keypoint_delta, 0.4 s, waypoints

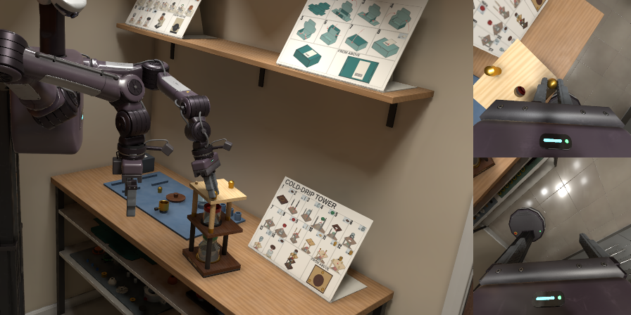R -212 582 1249, 0 100 0, 22 0 -98, 110. L -6 695 1614, 33 94 -12, -34 0 -94, 19. Base. Camera 997, 3 33 94, 100 -10 0

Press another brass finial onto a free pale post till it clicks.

R500500500 L500505500506501519492501483 B500501500
